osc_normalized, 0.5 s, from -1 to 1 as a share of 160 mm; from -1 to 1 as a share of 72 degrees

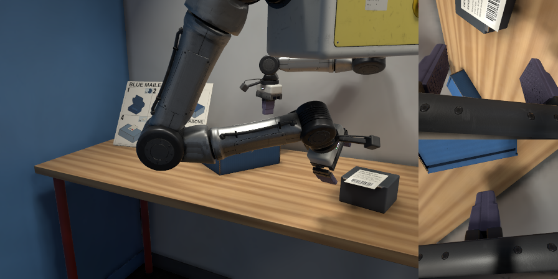R 567 -173 176, 3 1 -100, 100 5 3, 0. L 76 -52 148, 31 -67 -67, -28 61 -74, 94. Camera -557 558 437, 88 -38 -27, -40 -92 -2

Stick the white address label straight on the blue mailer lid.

[0.003, -0.001, 0.002, 0.000, 0.000, 0.000, 1.00, -0.091, -0.094, -0.191, -0.197, -0.091, 0.001, -0.14]
